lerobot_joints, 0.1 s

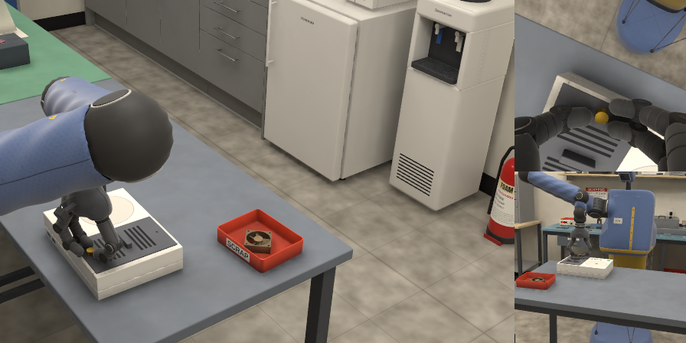R joints 125 45 -120 136 -70 14 67, 545 -219 68, 0 0 -100, -33 94 0, 19, tips 0 -21 159, 15 20 160, -15 20 160. Torso joints 628. Camera 14 -1387 1020, 55 66 -51, 79 -62 5
{"j1.pos": 124.9, "j2.pos": 45.0, "j3.pos": -120.0, "j4.pos": 135.8, "j5.pos": -70.2, "j6.pos": 13.7, "j7.pos": 67.3, "grip.pos": 12, "thumb_x.pos": 0.0, "thumb_y.pos": -21.4, "thumb_z.pos": 158.8, "index_x.pos": 15.2, "index_y.pos": 20.1, "index_z.pos": 160.2, "middle_x.pos": -15.2, "middle_y.pos": 19.9, "middle_z.pos": 160.0, "t1.pos": 628.1}

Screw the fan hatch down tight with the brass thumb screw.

{"j1.pos": 124.9, "j2.pos": 44.6, "j3.pos": -119.9, "j4.pos": 135.7, "j5.pos": -70.4, "j6.pos": 13.6, "j7.pos": 67.6, "grip.pos": 10, "thumb_x.pos": 0.0, "thumb_y.pos": -19.4, "thumb_z.pos": 158.8, "index_x.pos": 15.2, "index_y.pos": 17.1, "index_z.pos": 160.2, "middle_x.pos": -15.2, "middle_y.pos": 17.9, "middle_z.pos": 160.0, "t1.pos": 628.1}
